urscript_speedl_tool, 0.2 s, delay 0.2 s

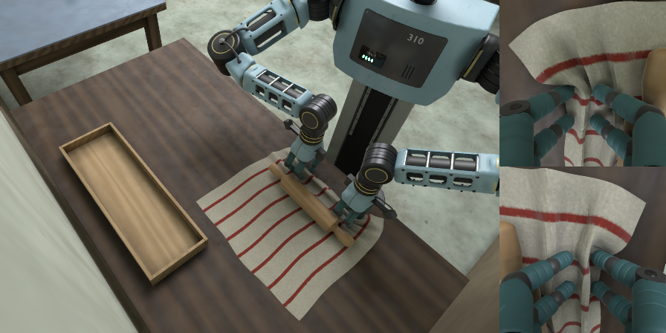R 187 804 582, 0 100 0, 77 0 63, 17, tips 18 -17 130, 19 16 130, -19 17 130, -19 -16 130. L 300 804 440, 0 100 0, -78 0 -63, 17, tips 19 17 130, 19 -16 130, -19 -17 130, -19 16 130. Base. Camera 818, 4 81 59, 100 -5 0

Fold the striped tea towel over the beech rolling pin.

speedl(in_tool([0.000, -0.010, -0.001, 0.00, 0.00, 0.00]), a=5) # right
rq_move(255) # right
set_thumb([0.000, 0.025, -0.014]) # right
set_index([0.000, -0.028, -0.023]) # right
set_middle([0.000, -0.029, -0.024]) # right
set_ring([0.000, 0.030, -0.025]) # right
speedl(in_tool([0.000, 0.011, -0.001, 0.00, 0.00, 0.00]), a=5) # left
rq_move(255) # left
set_thumb([0.000, -0.020, -0.012]) # left
set_index([0.000, 0.022, -0.014]) # left
set_middle([0.000, 0.023, -0.020]) # left
set_ring([0.000, -0.024, -0.023]) # left
set_base([0.000, 0.000, 0.00])
